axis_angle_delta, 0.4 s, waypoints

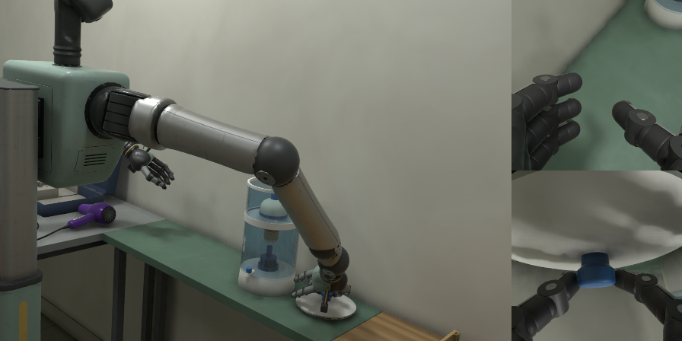R 565 -495 850, 61 39 -69, -54 84 0, 25, tips 0 -22 145, 23 89 140, 0 20 146, -23 87 141. L 554 200 1004, 38 -71 -60, -88 -47 0, 25, tips 0 22 145, 23 -21 147, 0 -21 146, -23 -21 146. Camera -698 -1248 1506, 75 62 -22, 65 -75 9

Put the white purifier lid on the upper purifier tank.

right position: -0.1 0.0 3.7; rotation: 0.22 -0.87 0.44 0.1; gripper: 1.0; thumb: 0.0 1.2 -0.4; index: 0.0 -0.2 0.2; middle: 0.0 -1.8 -0.7; ring: 0.0 -0.6 0.3
left position: 0.0 0.0 0.0; gripper: 2.6; thumb: 0.0 0.0 0.0; index: 0.0 0.0 0.0; middle: 0.0 0.0 0.0; ring: 0.0 -0.1 0.0
